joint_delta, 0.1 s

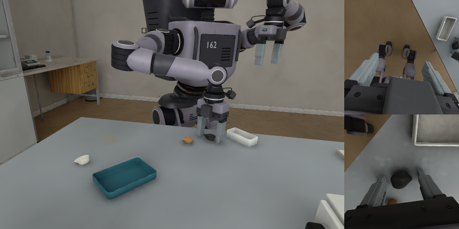R joints 78 58 -90 109 -100 82 -50, 411 -278 15, 0 0 -100, 98 22 0, 63. L joints 112 8 -88 84 111 -97 78, 404 -3 252, 0 0 -100, 0 -100 0, 94. Torso joints 324. Camera 888 -777 332, -77 54 -34, 57 82 3

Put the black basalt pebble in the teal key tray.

R500500500500500500500469
